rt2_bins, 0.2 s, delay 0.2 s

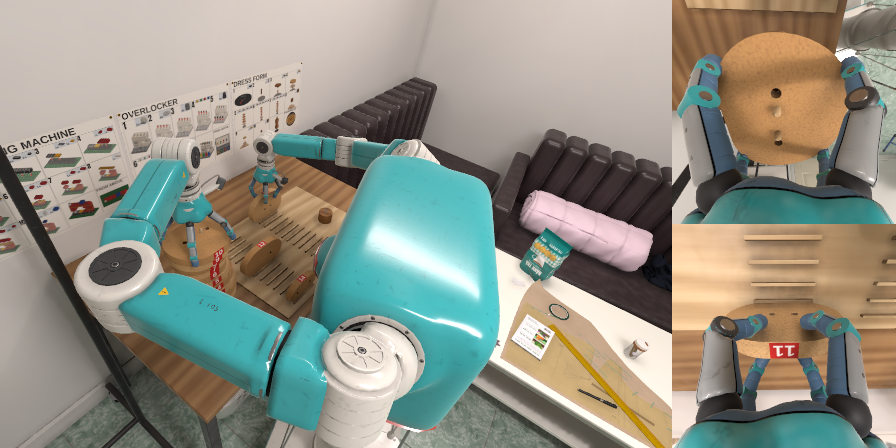R 510 -498 110, 0 1 -100, 89 45 1, 51, tips 0 -32 123, 32 0 124, 0 32 124, -33 0 123. L 451 -19 327, -6 -3 -100, -88 -47 7, 126, tips 0 75 121, 77 0 119, 0 -75 121, -72 0 123. Base. Camera 58 477 917, 13 -75 -65, -95 -28 13

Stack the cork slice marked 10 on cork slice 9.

0 128 128 128 128 128 128 176 128 130 128 127 128 128 128 127 128 129 128 128 128 128 130 128 128 128 0 128 158 123 164 126 122 128 86 125 89 126 126 128 128 128
